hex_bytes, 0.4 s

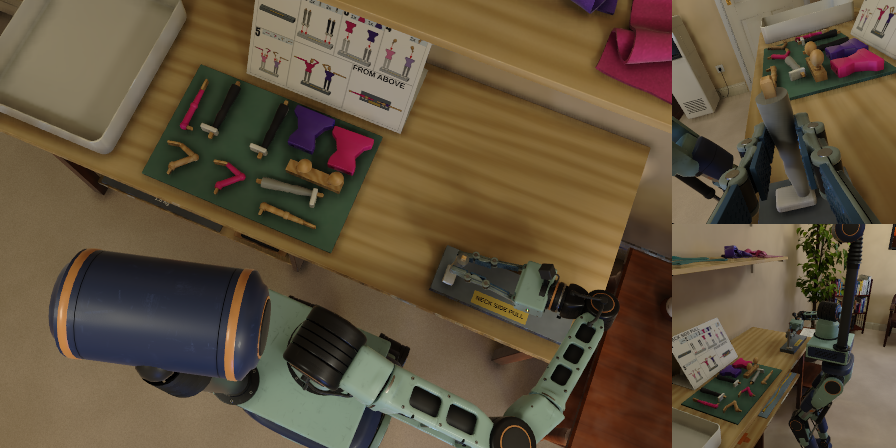R 278 1357 287, -89 25 39, 40 0 92, 22. Base. Camera 1481, 0 96 27, 100 0 0

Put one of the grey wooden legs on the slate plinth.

8078008037FD7EE7EFB7B800800800
